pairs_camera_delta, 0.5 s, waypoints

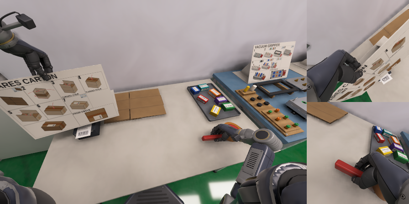R 363 206 644, -27 68 68, -13 -73 67, 16, tips 16 29 125, 23 60 126, 4 60 125, -13 60 122, -27 59 109. L -426 -102 438, 4 85 52, 16 50 -85, 0, tips 16 -40 124, 22 -53 126, 5 -51 124, -13 -48 121, -28 -50 109. Base. Head -3 47. Camera 1405, 0 -68 -73

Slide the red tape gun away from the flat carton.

R: position x=-1 y=+0 z=+0 rotation rx=+0.0 ry=+0.0 rz=-0.1 grip=-15 thumb thumb_x=-2 thumb_y=+24 thumb_z=-9 index index_x=-3 index_y=-15 index_z=-6 middle middle_x=+0 middle_y=-3 middle_z=-1 ring ring_x=+1 ring_y=-3 ring_z=-1 little little_x=+0 little_y=-1 little_z=+1 | L: position x=-1 y=+0 z=+0 grip=+1 thumb thumb_x=-1 thumb_y=-27 thumb_z=-13 index index_x=-3 index_y=+21 index_z=-11 middle middle_x=-1 middle_y=+5 middle_z=-3 ring ring_x=+1 ring_y=+4 ring_z=-1 little little_x=+0 little_y=-1 little_z=+0 | base forward=+0 left=+0 turn_left=+0.0
